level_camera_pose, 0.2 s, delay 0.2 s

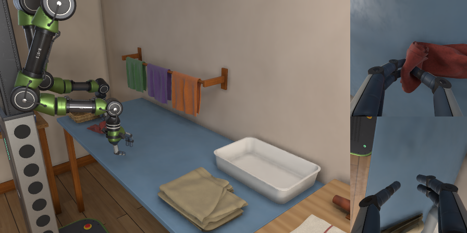R -250 689 1304, 27 85 44, 43 -52 74, 34, tips 0 -26 146, 12 25 146, -12 25 146. L -436 745 1746, 26 93 -26, -65 36 67, 3, tips 0 9 142, 12 -11 145, -12 -12 145. Base. Camera 811, -1 38 93, 100 3 0
R437672576527585544543448574034t500500500i500500500m500500500 L391686687526593474435536567003t500500500i500500500m500500500 B500500500

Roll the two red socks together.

L386689691551577462438564547000t500480489i500518491m500517492
